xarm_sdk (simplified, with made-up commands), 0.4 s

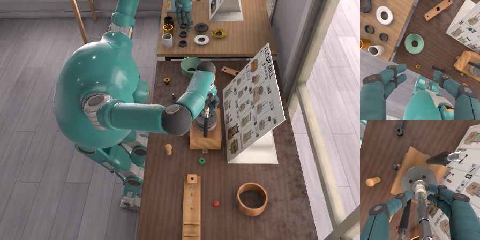R 445 -64 188, 4 4 -100, 85 52 5, 30, tips 0 -24 145, 12 23 146, -12 22 146. L 342 315 345, 0 -1 -100, 45 -89 1, 54, tips 0 36 145, 12 -35 146, -12 -35 147. Base. Camera 413 -934 1221, -6 62 -79, 100 5 -3
right.set_servo_cartesian([445.0, -63.5, 187.7, 176.9, -0.8, 121.5])
right.set_gripper_position(199)
right.move_thumb(0.0, -23.8, 145.1)
right.move_index(11.5, 23.2, 146.4)
right.move_middle(-11.5, 22.5, 146.2)
left.set_servo_cartesian([341.6, 314.9, 345.2, 179.5, 0.0, 26.7])
left.set_gripper_position(365)
left.move_thumb(0.0, 36.0, 145.3)
left.move_index(11.5, -35.1, 146.5)
left.move_middle(-11.5, -35.3, 146.9)
base.move(0.0, 0.0, 0.0)

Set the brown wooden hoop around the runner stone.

right.set_servo_cartesian([444.2, -63.8, 204.3, 176.9, -0.8, 121.5])
right.set_gripper_position(231)
right.move_thumb(0.0, -27.3, 145.6)
right.move_index(11.5, 26.4, 146.6)
right.move_middle(-11.5, 26.1, 146.7)
left.set_servo_cartesian([341.7, 315.2, 344.9, 179.5, 0.0, 26.7])
left.set_gripper_position(366)
left.move_thumb(0.0, 36.9, 145.5)
left.move_index(11.5, -34.8, 146.4)
left.move_middle(-11.5, -35.3, 147.0)
base.move(0.1, 0.0, 0.0)
